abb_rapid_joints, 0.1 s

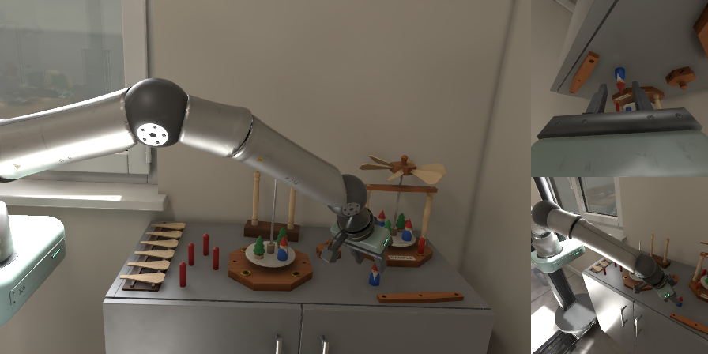R joints 15 67 35 63 -9 30 -44, 803 117 67, 42 41 -81, -70 71 0, 43. Torso joints 524. Camera 522 -693 492, 5 96 -29, 100 -4 5
MoveAbsJ [14.7,66.5,35.0,62.8,-9.5,30.3,-44.1], vmax, fine, tool0;
g_MoveTo 42.7;
Set_torso [523.7];

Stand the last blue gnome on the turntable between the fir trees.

MoveAbsJ [12.3,70.2,34.3,58.1,-9.8,30.8,-44.1], vmax, fine, tool0;
